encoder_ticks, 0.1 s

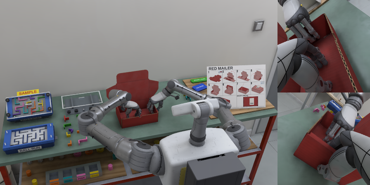R joints 65 34 -49 75 101 -68 -49, 711 -39 29, 0 15 -99, -3 99 15, 3, tips 17 42 132, 25 61 134, 6 62 133, -11 62 130. L joints 72 48 -70 87 103 -53 -33, 699 110 19, 0 0 -100, -19 98 0, 41, tips 14 -22 134, 24 -79 135, 6 -80 135, -11 -82 131. Torso joints 659. Base. Camera -761 494 1274, 79 -23 -57, -27 -96 1
2788,2430,1490,2901,3197,1272,1493,3,17,42,132,25,61,134,6,62,133,-11,62,130,2865,2594,1257,3043,3223,1442,1673,41,14,-22,134,24,-79,135,6,-80,135,-11,-82,131,659,0,0,2048

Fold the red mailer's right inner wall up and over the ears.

2781,2420,1484,2888,3194,1275,1484,0,20,69,119,23,47,128,6,57,131,-11,60,130,2875,2601,1261,3047,3232,1430,1679,44,13,-21,134,25,-80,135,6,-81,136,-11,-81,131,660,0,0,2048
